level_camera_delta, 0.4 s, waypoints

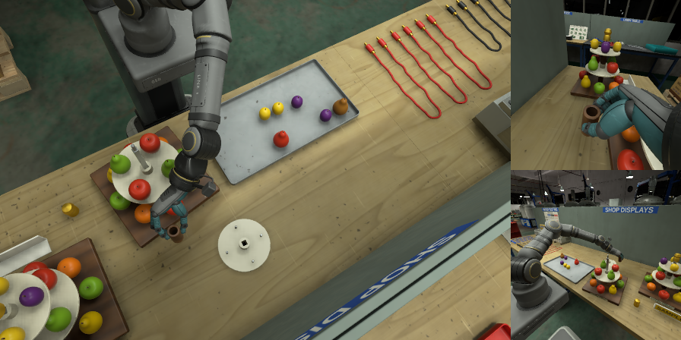R -136 758 160, 18 79 -59, -95 0 -30, 21, tips 13 21 104, 18 56 105, 3 55 105. Base. Camera 909, 6 92 38, 100 -6 0

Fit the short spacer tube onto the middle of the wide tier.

R439383617500526500485t501514496i499490497m500495498
